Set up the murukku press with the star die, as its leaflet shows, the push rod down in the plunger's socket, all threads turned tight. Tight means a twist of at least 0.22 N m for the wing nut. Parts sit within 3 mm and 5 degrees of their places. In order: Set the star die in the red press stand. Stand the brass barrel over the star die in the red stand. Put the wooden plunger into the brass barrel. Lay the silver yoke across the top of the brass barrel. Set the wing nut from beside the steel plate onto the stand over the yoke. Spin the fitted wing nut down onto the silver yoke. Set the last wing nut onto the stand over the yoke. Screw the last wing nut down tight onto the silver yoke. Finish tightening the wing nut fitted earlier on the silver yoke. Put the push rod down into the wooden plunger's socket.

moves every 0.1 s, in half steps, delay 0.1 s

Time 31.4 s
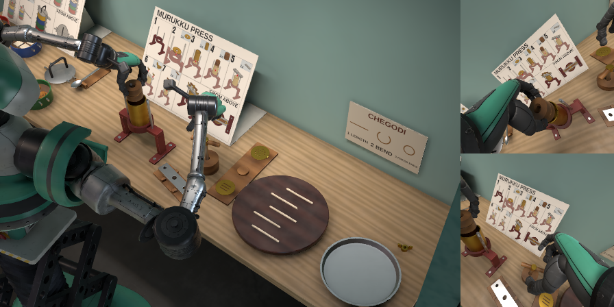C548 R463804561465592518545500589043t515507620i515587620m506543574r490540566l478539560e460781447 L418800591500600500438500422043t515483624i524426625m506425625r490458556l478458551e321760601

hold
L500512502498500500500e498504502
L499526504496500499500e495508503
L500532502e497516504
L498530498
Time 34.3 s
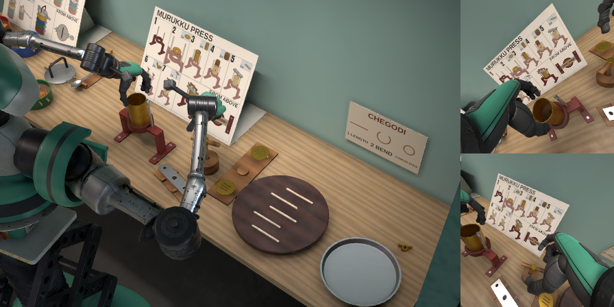C548 R463804561465592518545500589043t515507620i515587620m506543574r490540566l478539560e460781447 L418809591500600498438499422062t515492624i524415625m506415625r490460566l478460559e321763602

L500492498
L500474498
L498456498
L498442498
L498440498
L498448498
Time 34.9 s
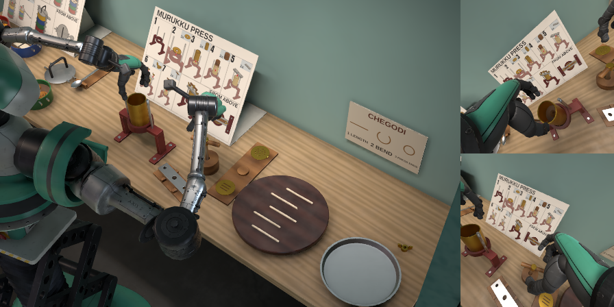C548 R463804561465592518545500589043t515507620i515587620m506543574r490540566l478539560e460781447 L418799591500600498438499422062t515492624i524415625m506415625r490460566l478460559e321759601

L498464498e501482496
L498484498
hold
hold
hold
B500499500
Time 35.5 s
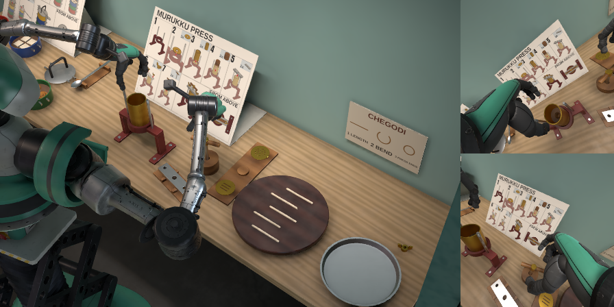C548 R463804561465592518545500589043t515507620i515587620m506543574r490540566l478539560e460781447 L418793591500600498438499422062t515492624i524415625m506415625r490460566l478460559e321756601

B499495498
B498490496
B496484494
B495478492
L503500494 B494472490
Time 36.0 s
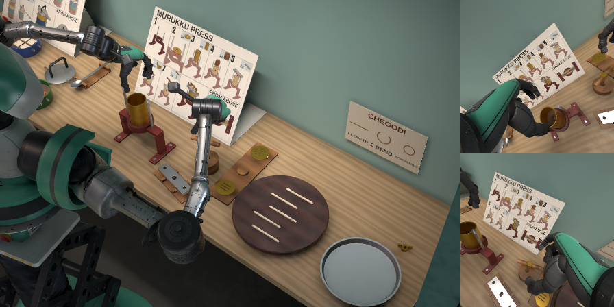C548 R468804557466592518546500589043t515507620i515587620m506543574r490540566l478539560e462781444 L422793588500600498437499422062t515492624i524415625m506415625r490460566l478460559e325756599

B493468488
B491464486
B490460484
B490456483
B489453482
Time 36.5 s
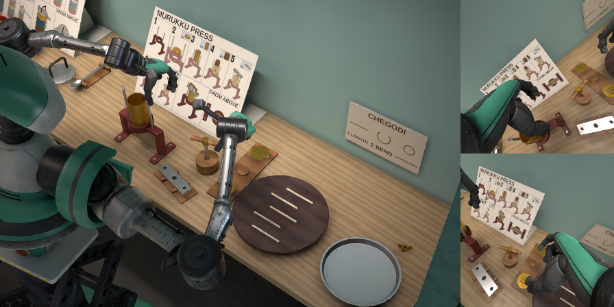C548 R485804540467592520550500587043t515507620i515587620m506543574r490540566l478539560e473781428 L442793573500600498433499426062t515492624i524415625m506415625r490460566l478460559e344756589

B489450482
B488448481
B488447480
B487447479
B487447480
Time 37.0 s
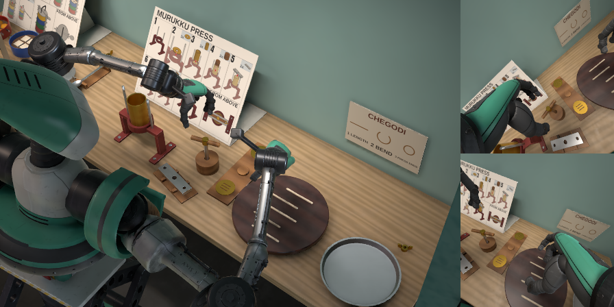C548 R510804514468592522556500583043t515507620i515587620m506543574r490540566l478539560e489781403 L468793549500600498428499430062t515492624i524415625m506415625r490460566l478460559e371756573

B487447480
B488448480
B489449481
B489452482
B489455483
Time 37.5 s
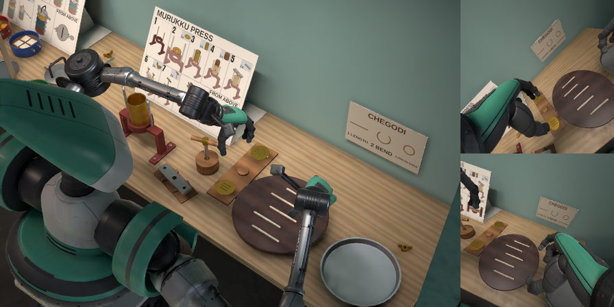C548 R532804485469592524562500579043t515507620i515587620m506543574r490540566l478539560e504781376 L493793523500600498423499436062t515492624i524415625m506415625r490460566l478460559e398756554

B490459484
B492462486
B493467488
B494471489
B494476491
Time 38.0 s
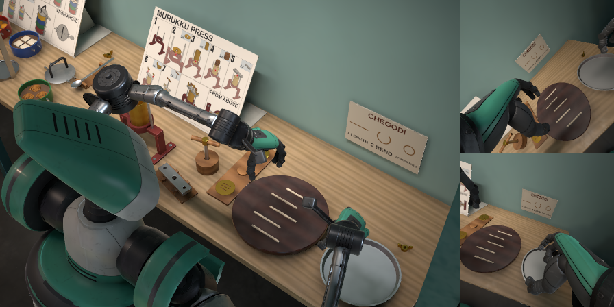C548 R547804463471592526566500576043t515507620i515587620m506543574r490540566l478539560e514781355 L511793503500600498420499440062t515492624i524415625m506415625r490460566l478460559e418756538

B496482493
B497488495
B499493497
hold
hold
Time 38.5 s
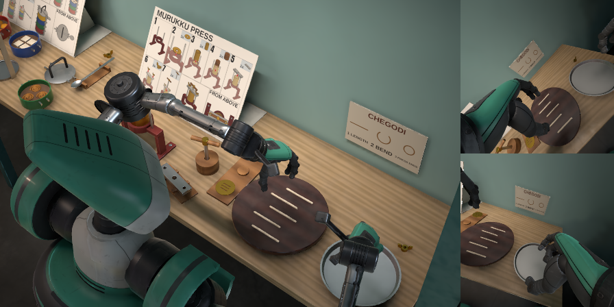C548 R552804455471592526567500574043t515507620i515587620m506543574r490540566l478539560e518781346 L517793496500600498419499441062t515492624i524415625m506415625r490460566l478460559e426756531

hold
hold
hold
hold
hold
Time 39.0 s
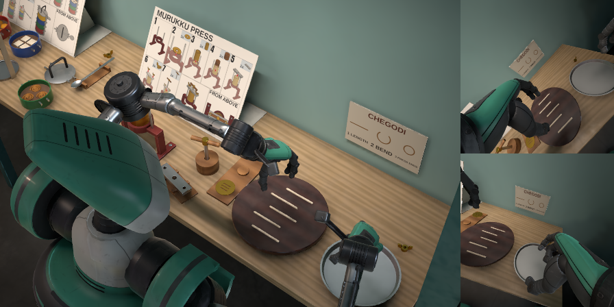C548 R552804455471592526567500574043t515507620i515587620m506543574r490540566l478539560e518781346 L516793496500600498419499441062t515492624i524415625m506415625r490460566l478460559e426756531

hold
L477512514t500497500i500503500m500503500
L454524531t500495500i500505500m500505500
L433536547500498500500i500504500
L422542556t500496500m500502500r500500499
L415548558t501489499i499505500m500505499r500500497l501500498e408528541
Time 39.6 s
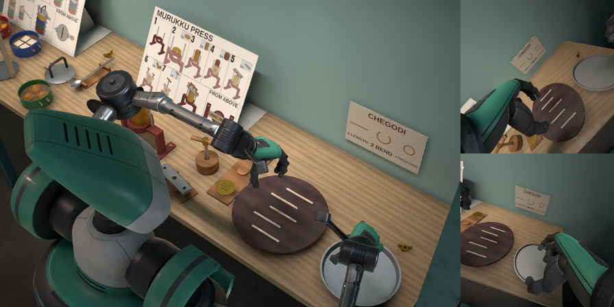C548 R552804455471592526567500574043t515507620i515587620m506543574r490540566l478539560e518781346 L509797502500600498419499441054t515488624i524419625m506419625r490460566l478460559e418760536

L415548558502498500500t500499500i500502500m500501500r500500499l501500500e403526534
L417546559i500499500m500499500r500500501e398526527
L417546559
L417546559500498502500
L415546560
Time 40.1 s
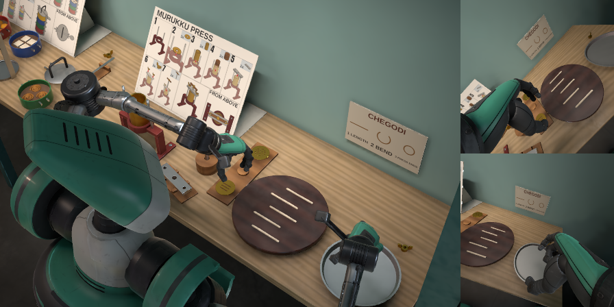C548 R552804455471592526567500574043t515507620i515587620m506543574r490540566l478539560e518781346 L488810517501600499420500440051t515486624i524420625m506420625r490460566l479461559e392767545

L415546560500498500500
L417546559502498500500
L417546559
L417546559e402510467
L417548561500498500500
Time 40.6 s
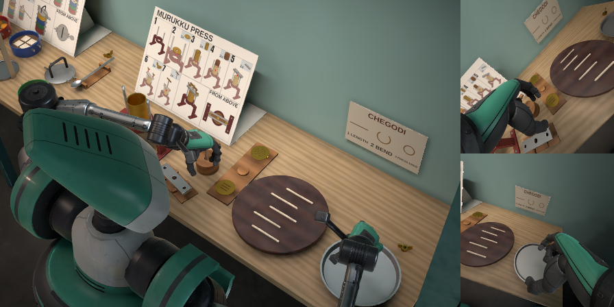C548 R552804455471592526567500574043t515507620i515587620m506543574r490540566l478539560e518781346 L467821533500600500421500439052t515486624i524420625m506420625r490460566l479461559e363774542

L417548559
L422554556500496500500
L429556549
L452558532
L477552514502500500500
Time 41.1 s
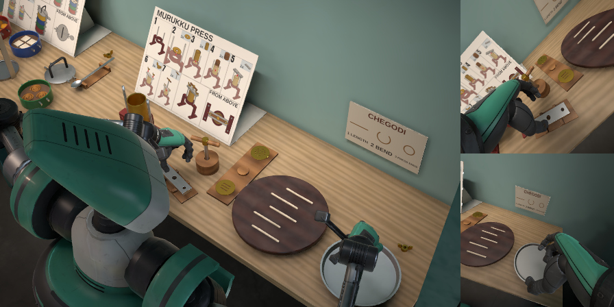C548 R552804455471592526567500574043t515507620i515587620m506544574r490540566l478539560e518781346 L445836549500600500422500437052t515486624i524420625m506420625r490460566l479461559e339776528

L493534503
hold
hold
hold
L498500498
L498504498
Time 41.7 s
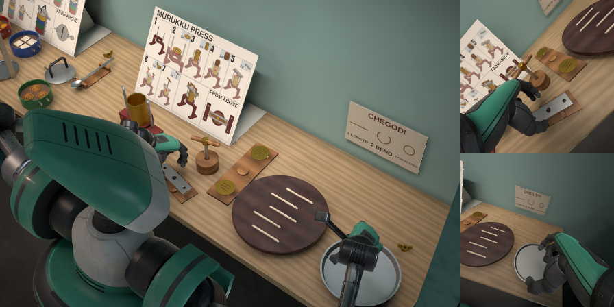C548 R552804455471592526567500574043t515507620i515587620m506543574r490540566l478539560e518781346 L444842550500600500422500437052t515486624i524420625m506420625r490460566l479461559e339776528

L503524492500502500500
L506544489
L504550490500502500500
L501540496
L498522498
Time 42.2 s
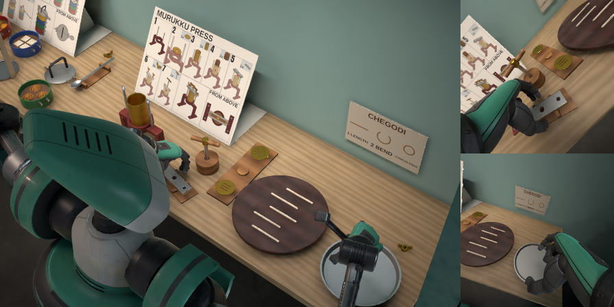C548 R552804455471592526567500574043t515507620i515587620m506543574r490540566l478539560e518781346 L445849549500600500422500438052t515486624i524420625m506420625r490460566l479461559e341778530

L498508498
hold
hold
R481500519500498500500 Lt500497500i500503500m500503500
R462500544 Lt500491500i500508500m500508500
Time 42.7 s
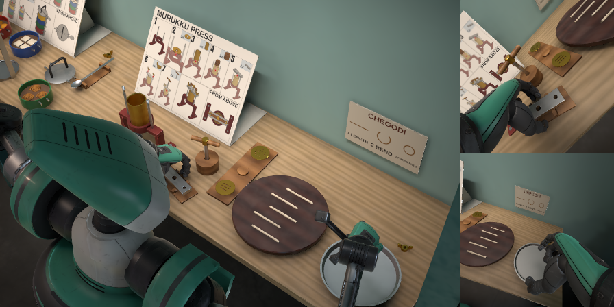C548 R552804455471592526567500574043t515507620i515587620m506543574r490540566l478539560e518781346 L445852549500600500422500438051t515486624i524420625m506420625r490460566l479461559e342779530

R444500566500496500500 Lt500488500i500512500m500512500
R434500578500494500500 Lt500489500i500512500m500512500
R429500583500494500500 Lt500498500i500501500m500501500
R427500583502494500500 Lt501491497i499503498m500502498r500500498l500500499
R427498583502494500500 Lt502480493i499508497m499507496r500500497l500500497
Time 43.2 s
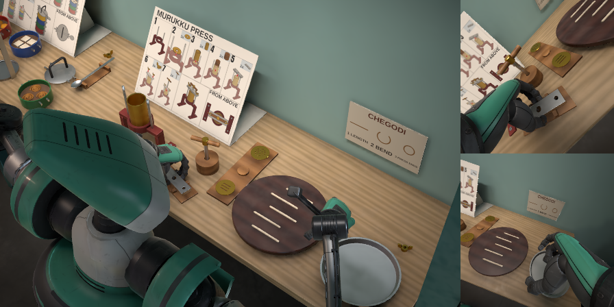C548 R537804474470592524564500577043t515507620i515587620m506544574r490540566l478539560e528775355 L445852549500600500422500438032t515477625i524429626m506429625r490460566l479461559e342779530

R429498583500494500500 Lt503475492i499512497m499511496
R429498585500494498500e552460602 Lr500500497l501500497e505502505
R429500583502494498500e543460607 Lt502476492i498514497m500513496r500500497
R429500583502494500500e534462611 Lt502475492i498514497m500513496l500500498
R429500583502494500500e524464618 L498496498r500500497l500500498
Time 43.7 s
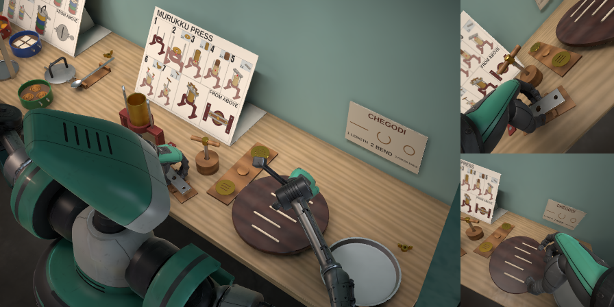C548 R517804498469592523559500581043t515507620i515587620m506544574r490540566l478539560e542764383 L445852549500600500422500438028t515474624i523431625m506431625r490460561l479460555e342779530

R429500583502494500500 L498480498l500500498
R427498583502494500500 L498458498
R427500581500494500500 L500432498r500499498l500499498
R429500581500494500500e488480620 L500410498
R429498583502494500500e478482614 L500394500
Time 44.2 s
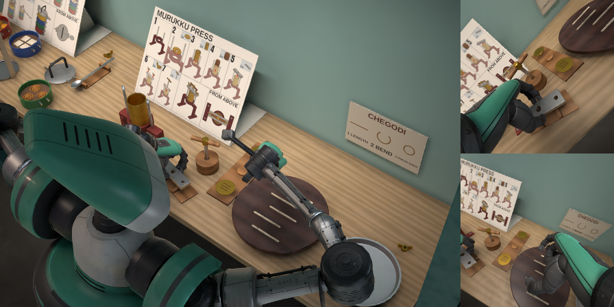C548 R500804517467592521555501584043t515507620i515587620m506544574r490540566l478539560e544758407 L445843549500600500422500438028t515474624i523431625m506431625r490460558l479460552e341777529

R429498583502494498500e471486611 L498390500r500499499l500499499
R429498583502494498500e466494604 L498390498
R429500583502494500500e458502602 L498392498
R429498583502494500500e451502597 L500388502r499499499
R429500581502494500500e443504594 L495390505500498500500
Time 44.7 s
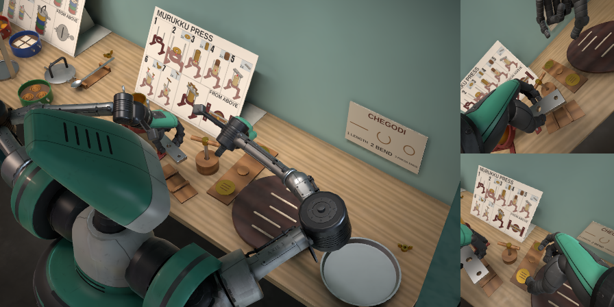C548 R482804539466592519550500587043t515507620i515587620m506544574r490540566l478539560e535754434 L445815549500600500422500438028t515474624i523431625m506431625r490459557l478459551e338773528

R431498582502496500500 L486394520500496500500
R434498578502496500500 L474406536500494500500
R446500564502496500500 L460430558500490500500
R462500546502496498500 L449452574500488500500
R480500523 L443476584500486500500
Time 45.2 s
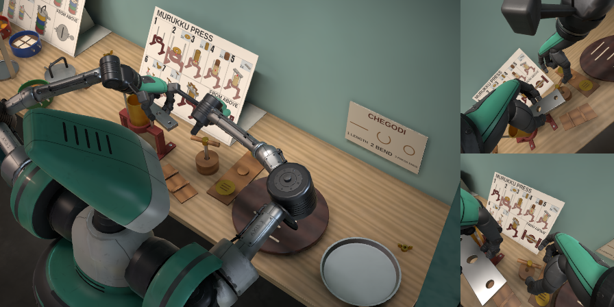C548 R465804558465592518546500589043t515507620i515587620m506544574r490540566l478539560e520756455 L438792559500600500425500434028t515474624i523431625m506431625r490458556l478458551e339769528

R493498507 L440494587500486500500
L440506587500486500500
L440508587502486500500
L443514584502486500500
L447524574502488500500
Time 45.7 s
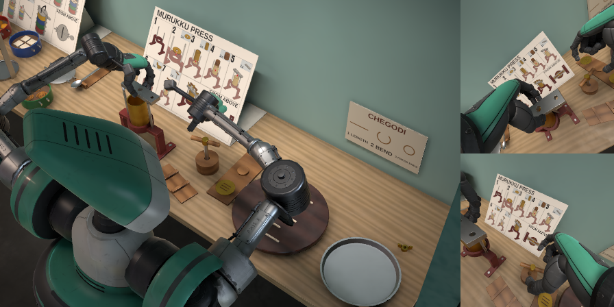C548 R464804561466592518545499589043t515507620i515587620m506544574r490540566l478539560e517757458 L424792582500600500434500425028t515474624i523431625m506431625r490458556l478458551e335770524

L463536549502492500500
L482542521
L495528503500498500500
hold
hold
